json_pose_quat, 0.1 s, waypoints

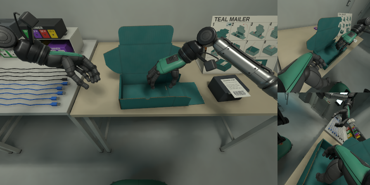R 491 -96 909, 0 4 -100, -3 100 4, 60, tips 15 11 125, 21 85 126, 4 89 125, -12 89 122, -27 90 109. L 439 161 984, -44 -58 -69, -89 39 24, 38, tips 15 -20 124, 21 -73 125, 4 -74 125, -13 -73 121, -28 -75 109. Base. Head 0 42. Camera 142 0 1279, 64 0 -77, 0 -100 0
{"right": {"position": [0.491, -0.096, 0.909], "rotation": [0.001, -0.015, 1.000, 0.019], "gripper": 0.060, "thumb": [0.015, 0.011, 0.125], "index": [0.021, 0.085, 0.126], "middle": [0.004, 0.089, 0.125], "ring": [-0.012, 0.089, 0.122], "little": [-0.027, 0.090, 0.109]}, "left": {"position": [0.439, 0.161, 0.984], "rotation": [0.378, 0.540, -0.743, 0.114], "gripper": 0.038, "thumb": [0.015, -0.020, 0.124], "index": [0.021, -0.073, 0.125], "middle": [0.004, -0.074, 0.125], "ring": [-0.013, -0.073, 0.121], "little": [-0.028, -0.075, 0.109]}, "base": [0.000, 0.000, 0.000], "head": [0.000, 0.734]}

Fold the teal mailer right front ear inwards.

{"right": {"position": [0.499, -0.130, 0.908], "rotation": [-0.001, -0.033, 0.999, 0.013], "gripper": 0.066, "thumb": [0.015, 0.006, 0.125], "index": [0.021, 0.088, 0.126], "middle": [0.004, 0.088, 0.125], "ring": [-0.012, 0.088, 0.122]}, "left": {"position": [0.420, 0.145, 1.002], "rotation": [0.327, 0.520, -0.784, 0.083], "gripper": 0.031, "thumb": [0.015, -0.028, 0.123], "index": [0.021, -0.069, 0.125], "middle": [0.004, -0.073, 0.125], "little": [-0.028, -0.074, 0.109]}, "base": [0.000, -0.001, 0.000], "head": [0.002, 0.734]}
